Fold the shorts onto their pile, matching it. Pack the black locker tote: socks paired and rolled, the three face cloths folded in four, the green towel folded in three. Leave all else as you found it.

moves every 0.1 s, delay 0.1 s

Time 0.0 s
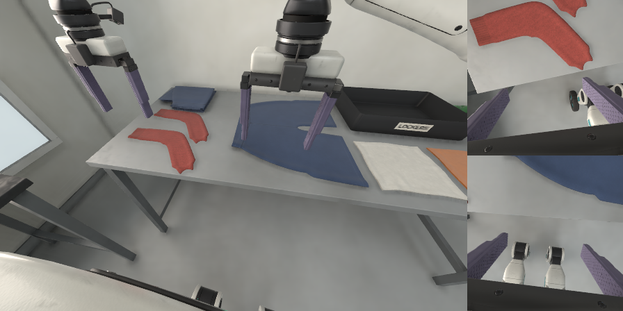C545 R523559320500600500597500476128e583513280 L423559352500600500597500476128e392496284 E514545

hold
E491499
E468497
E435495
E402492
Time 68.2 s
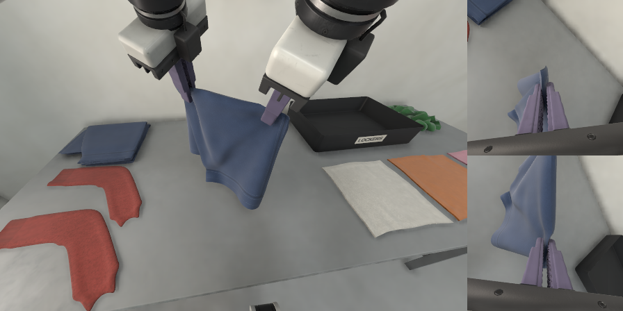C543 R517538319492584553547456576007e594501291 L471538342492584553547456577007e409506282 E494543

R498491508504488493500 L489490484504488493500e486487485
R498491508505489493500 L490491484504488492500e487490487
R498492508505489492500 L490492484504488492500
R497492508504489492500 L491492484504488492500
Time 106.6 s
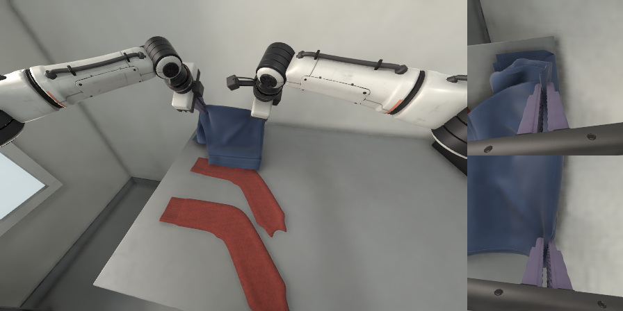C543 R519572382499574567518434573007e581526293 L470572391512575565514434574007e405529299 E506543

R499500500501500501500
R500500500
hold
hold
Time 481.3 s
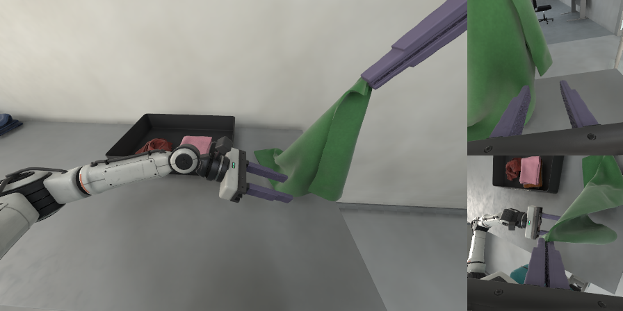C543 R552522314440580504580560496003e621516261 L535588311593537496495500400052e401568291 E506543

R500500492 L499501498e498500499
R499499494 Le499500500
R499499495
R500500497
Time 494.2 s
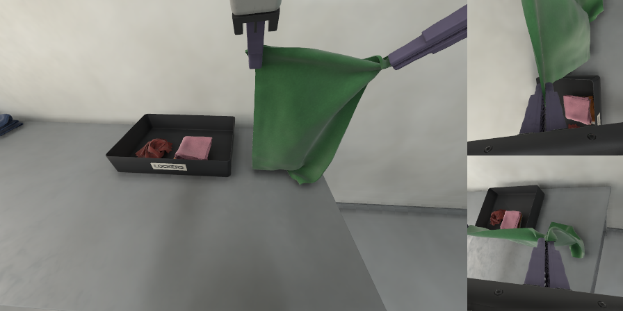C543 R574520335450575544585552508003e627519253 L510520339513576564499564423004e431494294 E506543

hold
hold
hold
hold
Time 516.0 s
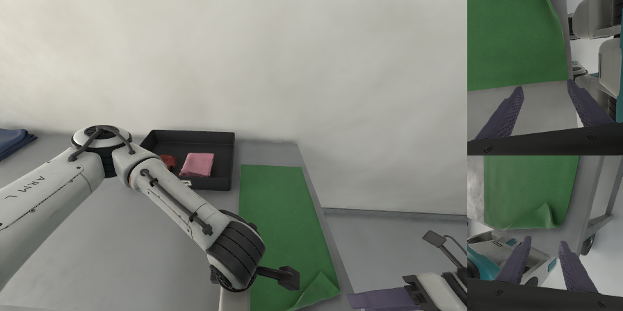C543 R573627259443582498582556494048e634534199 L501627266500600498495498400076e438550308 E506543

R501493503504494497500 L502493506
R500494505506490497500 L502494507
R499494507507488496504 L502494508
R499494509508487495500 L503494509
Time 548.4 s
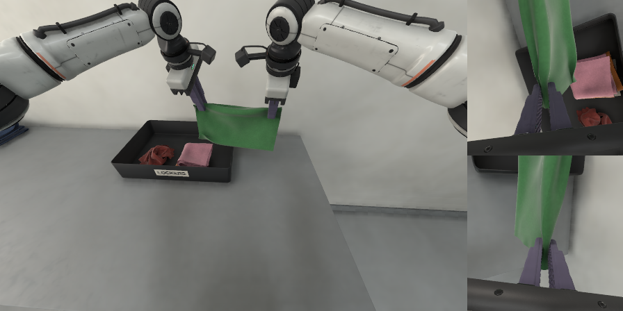C543 R527564369512588546520453586011e577520293 L469564383513588546480547414012e410522300 E506543

R480499514505502500500 L481500518505501500500
R486499510504501500500 L487500513504501500500
R491500506 L492499508
R496500503501500500500 L496499504501500500500
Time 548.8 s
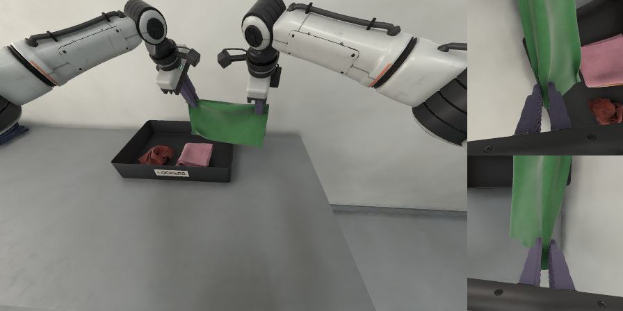C543 R521564374513586550522448583011e570520294 L463564389513586550478552417012e407524300 E506543

hold
hold
hold
hold
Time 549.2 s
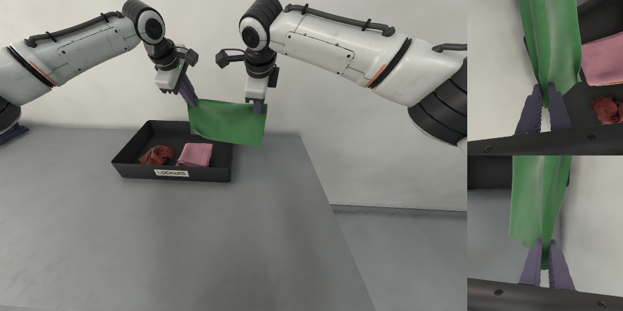C543 R520564374513585550522448583011e569520294 L462564389513585550478552418012e407524300 E506543

hold
hold
hold
hold
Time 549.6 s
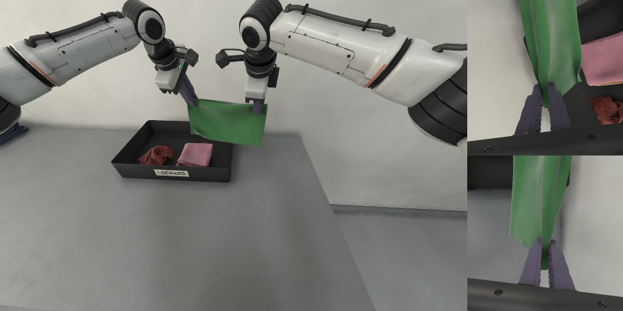C543 R520564374513585550522448583011e569520294 L462564389513585550478552417012e407524300 E506543

hold
hold
B499500503
B499500515
B500500533
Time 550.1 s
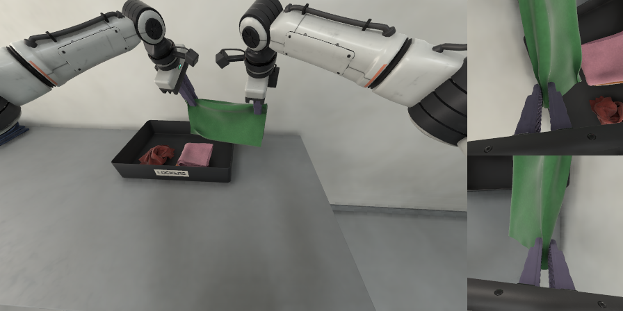C543 R520564374513586550522448583011e568520295 L462564389513585550478552417012e406524299 E506543

R498500500 L497500500 B500500548
R497500500 B500500554
B500500551
B500500539
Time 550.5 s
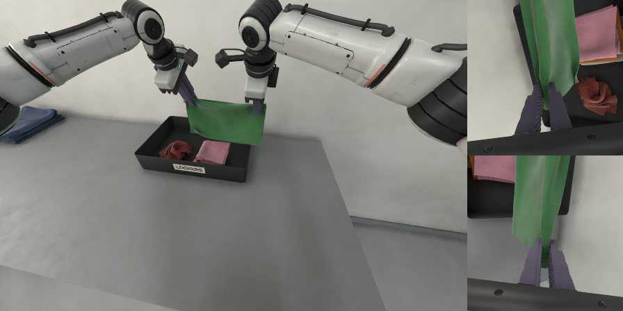C543 R520564374513586550522448583011e569520294 L462564389513585550478552418012e407524299 E506543

R502500500 B500500521
L502500500
R503500500 L503500500
hold
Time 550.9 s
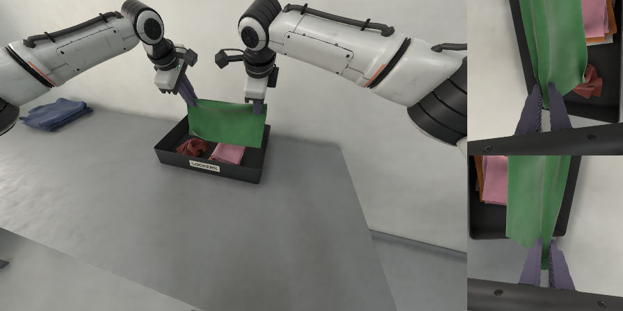C543 R520563374513585550522448583011e570520294 L462564389514585550478552418012e407524300 E506543

hold
hold
hold
hold
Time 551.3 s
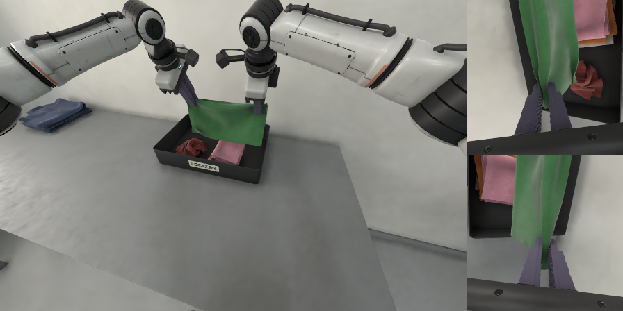C543 R520564374513585550522448583011e570520294 L462564389513585550478552418012e407524300 E506543

hold
hold
hold
hold
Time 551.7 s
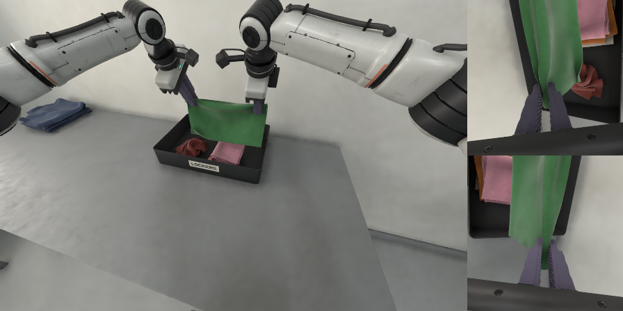C543 R520564374513585550522448583011e570520294 L462564389513585550478552418012e407524300 E506543

hold
hold
hold
hold
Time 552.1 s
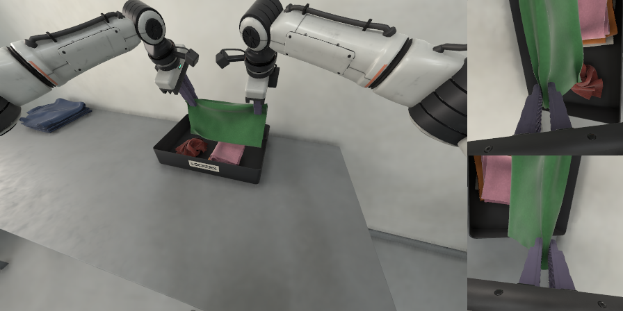C543 R520563374513585550522448583011e570520294 L462564389513585550478552418012e407524300 E506543

hold
hold
hold
hold
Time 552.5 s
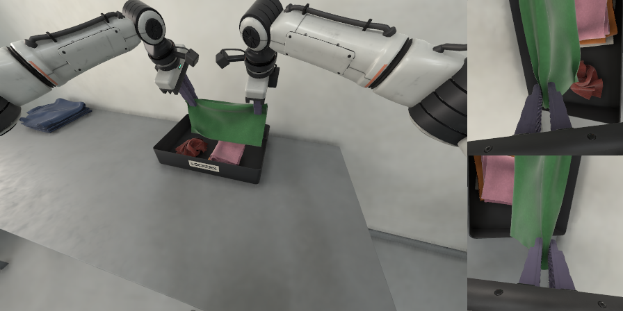C543 R520563374513585550522448583011e570520294 L462564389513585550478552418012e407524300 E506543

hold
hold
hold
hold
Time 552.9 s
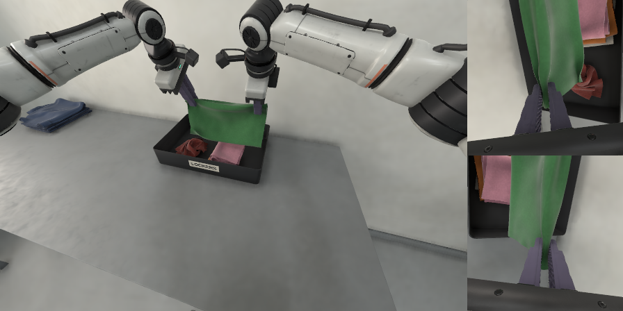C543 R520563374513585550522448583011e570520294 L462564389513585550478552418012e407524300 E506543

hold
hold
hold
hold
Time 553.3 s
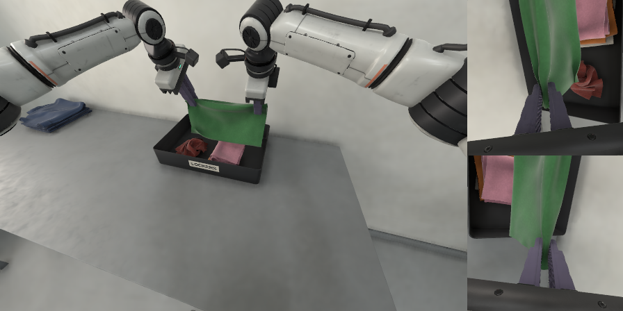C543 R520563374513585550522448583011e570520294 L462564389513585550478552418012e407524300 E506543

hold
hold
hold
hold
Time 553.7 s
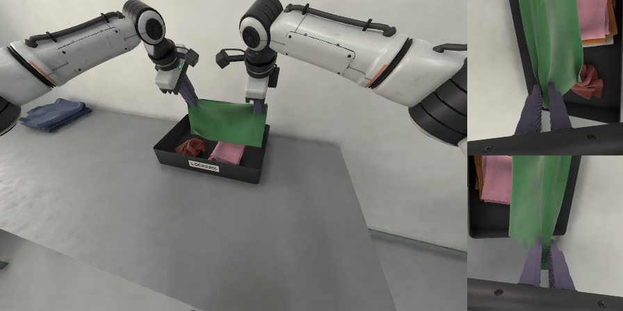C543 R520563374513585550522448583011e570520294 L462564389513585550478552418012e407524300 E506543

hold
hold
hold
hold
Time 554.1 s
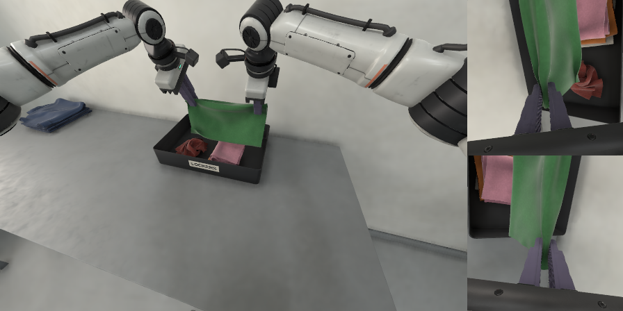C543 R520563374513585550522448583011e570520294 L462564389513585550478552418012e407524300 E506543

hold
R501500503501500500500 L501500503501500500500
R502501508502500499500 L503501508502500499500
R505502514504500499500 L505502514503500499500
R506502519505500499500 L506502519505500499500
R508503524506500498500 L508503524507500498500
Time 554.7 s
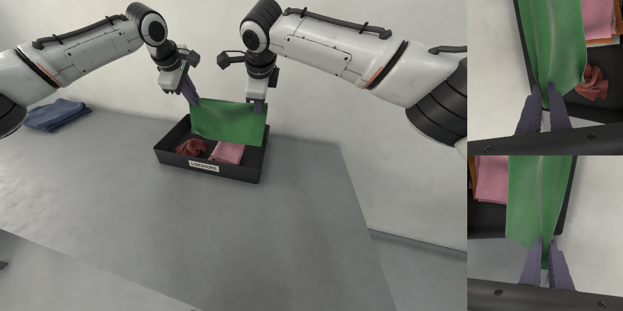C543 R522564378514583554522445580011e569521295 L464564394514583553478555419012e410526301 E506543

R508504527508500498500 L508503527508500498500
R509504529509500498500 L509504529508500498500
R510504530509500497500 L510504530509499498500
R509505529509500497500 L509504529509499498500
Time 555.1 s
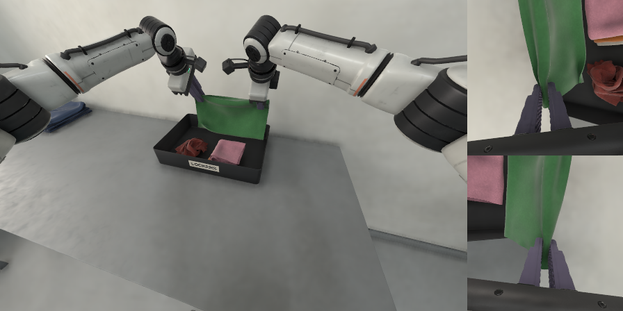C543 R525565389516577561520437575011e567524295 L467566404516578561480563425012e414528303 E506543

R507505528509500498500 L508505527509500497500
R507505524508500498500 L507505524508500497500
R506507520507500498500 L506506521507500498500
R504508516507500499500 L505508517507500499500e506506501
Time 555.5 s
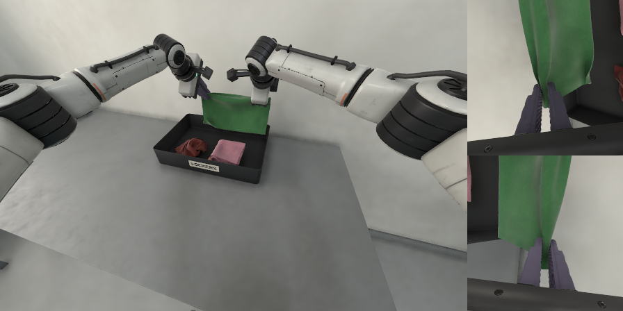C543 R529568401519569570518427566011e564528296 L471568416519569570483572433011e420533306 E506543

R504510514506500499500e498506501 L504511513507500498500
R504513512506500498500 L504512511506500498500
R503515510506500498500 L503515510505500499500
R502518509505500499500 L503517510505500499500
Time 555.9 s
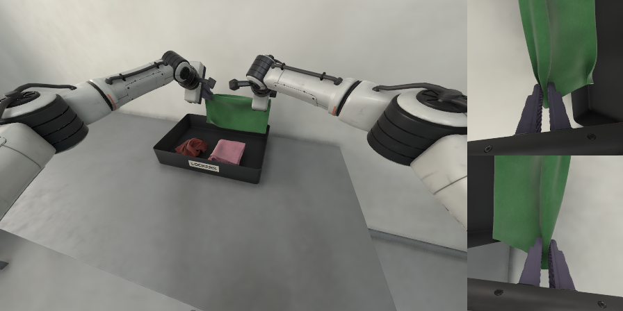C543 R531573408521561576516421559011e563531297 L473573423520561576484579441011e422536306 E506543

R502516509504500499500 L502516509505500498500
R502515508504499499500 L502516508504500499500
R502515508504500499500 L502515508503500499500
R503515508503500499500 L502515508503500499500
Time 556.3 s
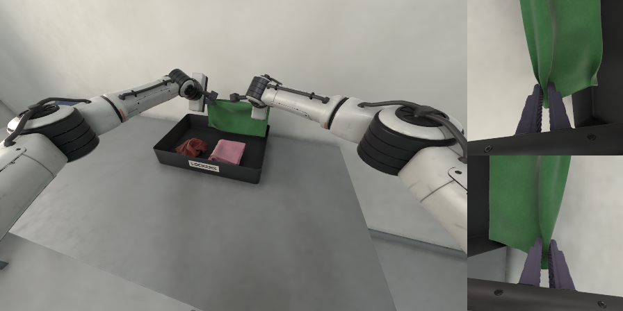C543 R531580412521556580514417554011e562537297 L474580427521556580486583446010e424541307 E506543

R501514507503500499500 L502515508503500499500
R502514506503500499500 L501514507503500499500
R502514506 L502513506503500499500
R501513504501500500500 L501512504
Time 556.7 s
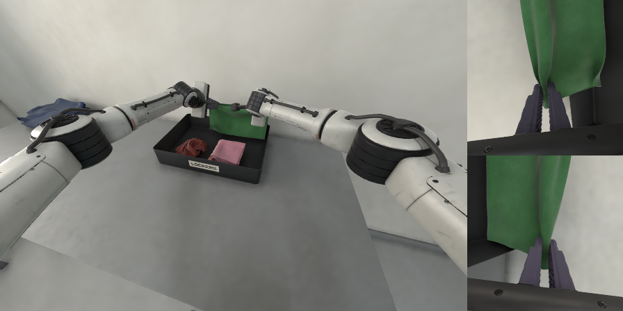C543 R532588415522552583513414550011e558543297 L474588431522552583487585450010e429547307 E506543

R501511502 L500512502501499500500
R500510500 L500510500
R499510498 L500509498500500500500
R499508496499500500500 L499508496499500500500
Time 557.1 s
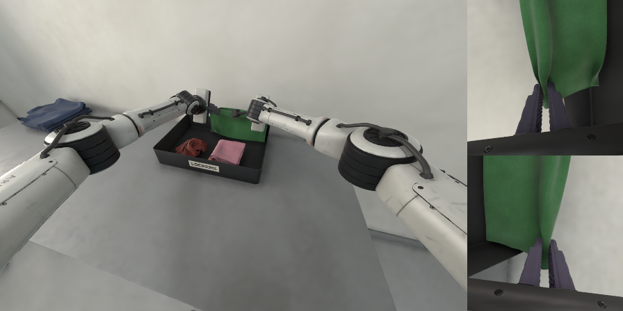C543 R533593416522551583513414549011e557546297 L475593431522551583487586451010e429550307 E506543

R499508494498500500500 L498508495498500500500
R498507492498500501500 L498508493497500501500
R497507491497500501500 L497507490497500501500
R498507489496500501500 L496506488496500501500
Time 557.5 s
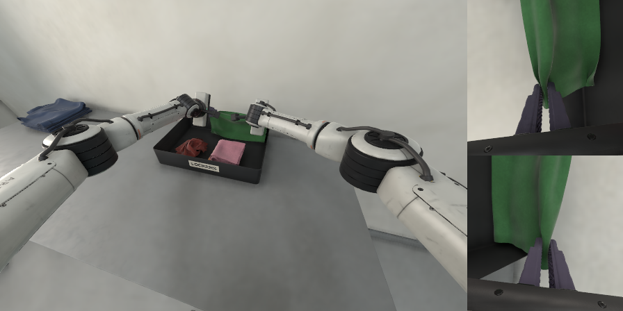C543 R532596414522553582514415551011e558546297 L474596429522553582487585449010e428550307 E506543

R497507487495500501500e508496500 L497507487495500501500
R496506487495500501500e506494500 L497506488495500501500
R497506488495500501500 L497507488495500501500
R497507490495500501500 L496508489495500502500
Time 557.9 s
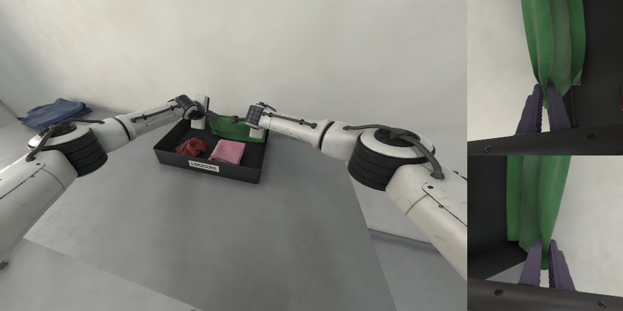C543 R530599408521559578515419557011e562545297 L473599423520559578485581443010e422550305 E506543

R497509491495500502500 L497509490495500502500
R498509491496500501500 L498509491496500501500
R498509492496500501500 L498509492496500501500
R498510493496500501500 L498510492495500501500
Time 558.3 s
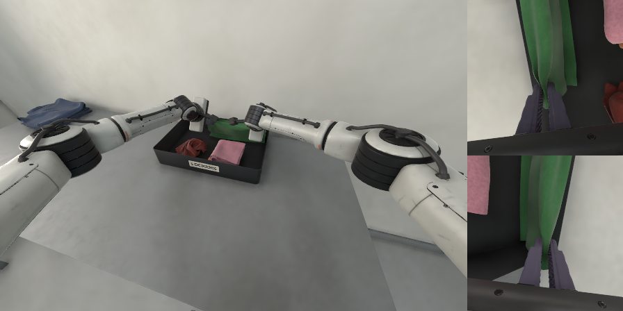C543 R529602404520564574516423562011e563545297 L472602419519564575484577438010e420550305 E506543

R499510493496500501500 L498510493495500501500
R499512494496500501500 L498512494495500501500
R499513495495500501500 L499513495495500501500
R498514495496500501500 L499513495496500502500
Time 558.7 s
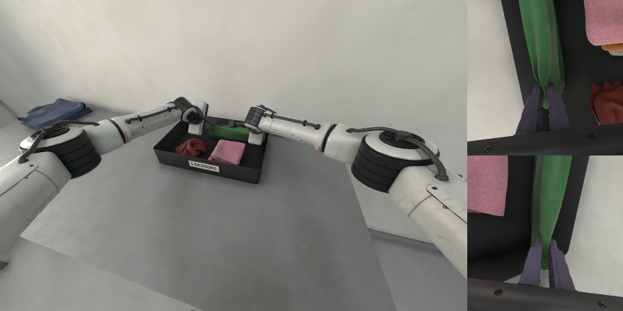C543 R529608401518570569518428567011e563547297 L471608416518570569483572433010e421551305 E506543

R498513495496500501500 L499513495496500501500
R499510496497500501500 L499511496497500501500
R499507498498500501500 L499508498498500501500
R500504499
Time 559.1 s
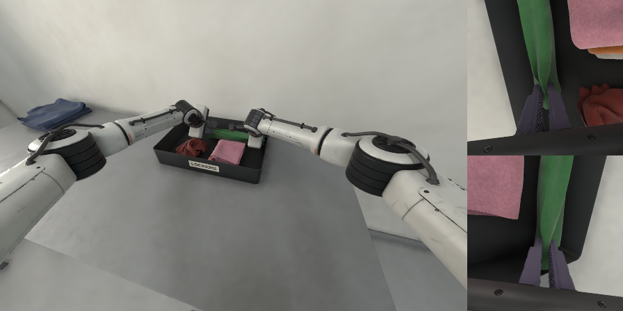C543 R528613399518573566518432571011e562549296 L470613414517573566481568429010e422552305 E506543

L500501499499500500500
hold
hold
hold
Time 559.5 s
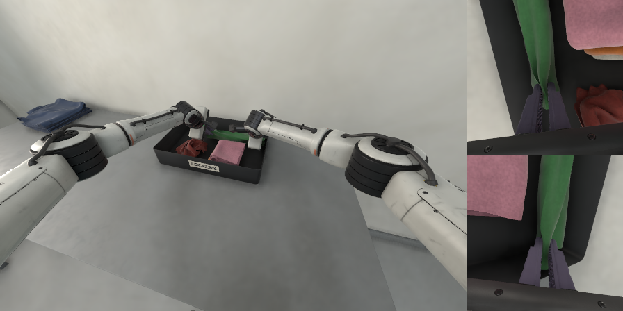C543 R528614399517574565519433571011e562550296 L470614414517574565481567429010e423552305 E506543

R500501499 L500501500
R499503498499500500500 L499503498499500500500
R499506497498500501500 L499506496498500501500
R499508496497500501500 L499508495497500501500
R499509495497500501500 L499509495496500501500
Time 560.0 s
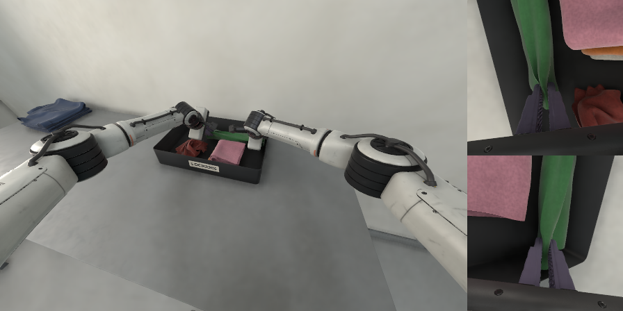C543 R528615398517575564519434572011e562550296 L470615413517575564481567428010e422553305 E506543

R498510494497500501500 L499509494496500501500e502498500
R498509494497500500500 L499509494497500501500
R498508494497500500500 L498508495497500501500
R499507494497500501500 L498507494496500501500
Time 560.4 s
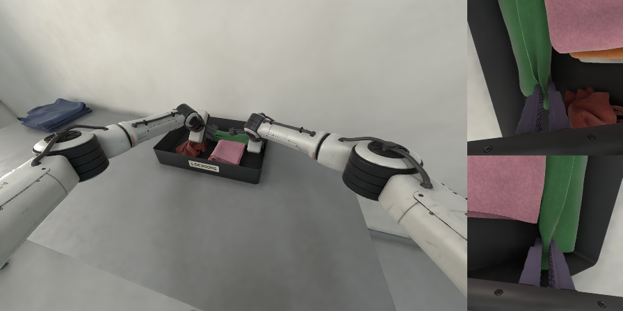C543 R527620395516578560520438576011e561552296 L469619411516578560480562424010e423553305 E506543

R499506495497500501500 L499506494497500501500
R499505495497500501500 L499505495497500501500
R498505495497500501500 L498505495497500501500
R499504495 L498504495497500500500
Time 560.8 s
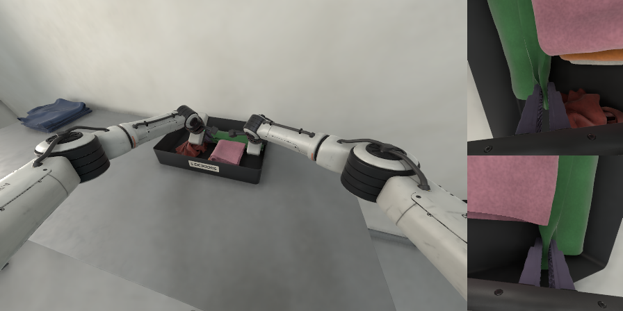C543 R527622393515581557521441578011e561553296 L469622408515581557479559422010e424554305 E506543

R499503495498500500500 L499503495497500500500
R499502496497500500500 L499502496497500501500
R499502496 L499501496
R499501495499500501500 L498500495498500501500
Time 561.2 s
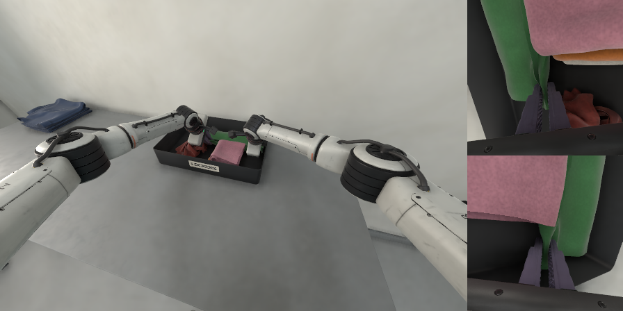C543 R526623391514583554521444580011e561553296 L469623407514583554479556420010e424554305 E506543

R499501495498500501500 L498500495
R499500496 L499500496498500500500
R499500497499500500500 L499501496
R499500498499500500500 L499500497
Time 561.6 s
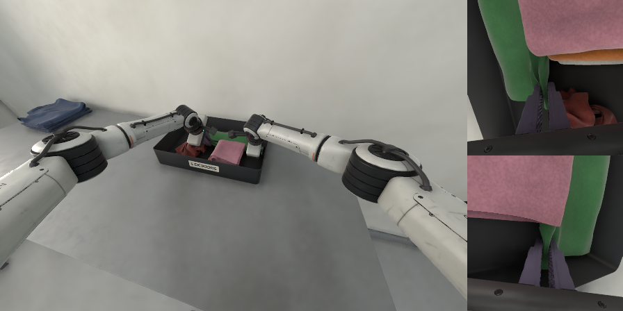C543 R526624389514584552521446581011e562553296 L468623405514584552478554419010e422553305 E506543

R499500498 L499500498499500501500
hold
L501500499499500500500
hold
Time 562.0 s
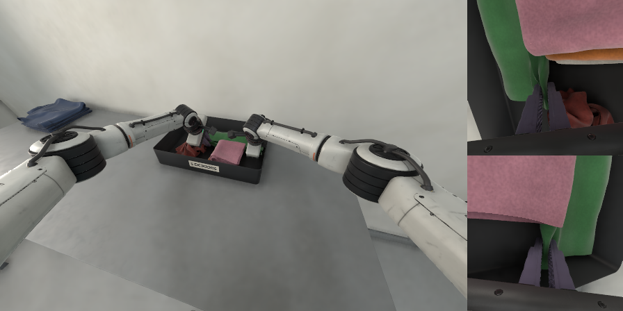C543 R525624388514585552521447582011e562553296 L468623404514585551478553418010e422553305 E506543

L500500500
hold
R501500500500500500515 L500500500500500500514
R501500501500500500509 L500500501500500500510
R501499503500500500519 L500499503500500500519
R500498504 L502497504
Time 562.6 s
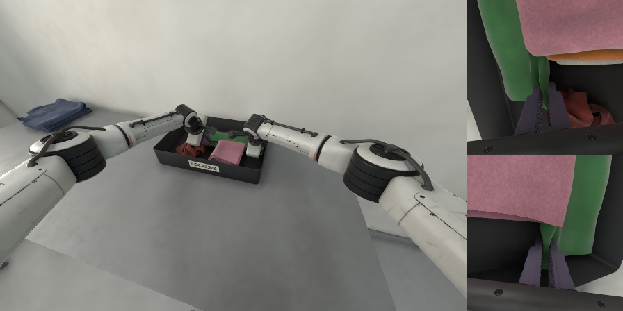C543 R526624389514585552521447582011e562553296 L468623404514585552478553418024e422553305 E506543

R501497504500500500523 L502497504500500500511
R501497503 L501497503
R500496503 L500497502500500500513
R500495501 L500495501
